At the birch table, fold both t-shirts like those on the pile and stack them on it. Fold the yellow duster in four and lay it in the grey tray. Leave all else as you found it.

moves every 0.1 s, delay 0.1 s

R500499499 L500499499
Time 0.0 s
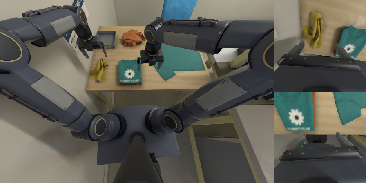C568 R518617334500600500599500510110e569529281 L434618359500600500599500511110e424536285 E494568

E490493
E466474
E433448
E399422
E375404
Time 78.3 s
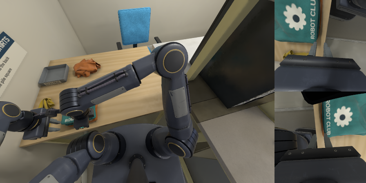C558 R435621280471596501474491596025e523547305 L402621272498600509526509404024e439544200 E495558

L501499500
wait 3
R502500500
hold
hold
R501499500
hold
R502497503500501500503 L500497502500499500503
R507492509500502499500 L499492508501496500500
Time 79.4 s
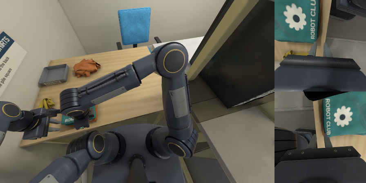C558 R435621280471596501474491596025e524547305 L402621272498600509526509404024e439544200 E495558

R513486517500504498508 L498486516502491500509
R518480524500507497500 L498480523503487499500
R521477530500509496508 L497477530505484499505
R522479532500509496500 L497478533505483499500
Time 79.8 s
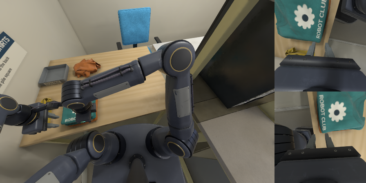C558 R439616286473596503480492598033e529545305 L401616278497599511537511408033e438542204 E495558

R523483534500509496503 L497481535505483499503
R523489534500508497500e521499505 L498485536504483498500
R523493534500507499500 L500489537503483498500
R524495534500507500500 L502491540502482497500
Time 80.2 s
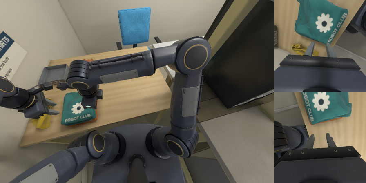C558 R448609300479598505492493599041e538543306 L399609292496599516558516420041e434537213 E495558

R525496533500506501503 L504492540502482497504
R525497533500506501500 L506492541502482497500
R525497533500506502500 L508492542502482498500
R524497532500506501500 L508494543502483498500
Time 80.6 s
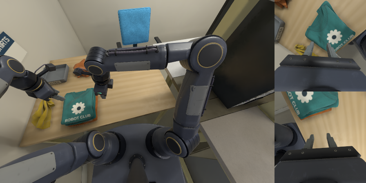C558 R458607314479597507501493600044e548543307 L400605309496598517577514438045e429533226 E495558

R523497533500506501504 L509494544503483497503
R520498533500506501500 L510495544503482497500
R516499532501506501500 L510496543502482497500
R512499532501506501500e507507507 L510497543502483497500
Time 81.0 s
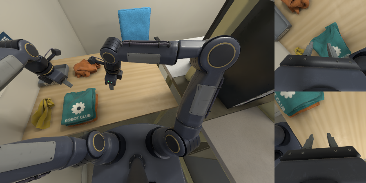C558 R467607328477597508510494599048e556543307 L403603327495598519591512460048e422532241 E495558

R507499532500506502500 L509498543502483497500
R502500533500506502500 L509499543502484497500
R498501534501506502503 L509501543502484497503
R496503535501506503500 L509503543502484497500
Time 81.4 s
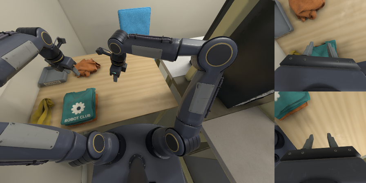C558 R470606342476596511518494598048e558546310 L407602345495598519598509483048e418534257 E495558

R495505535501506503500 L509505542502485497500
R495508537501506503500 L509507543501486497500
R494510537501506503500 L509509543501486497500
R493511538501506503500 L509511542501486498500
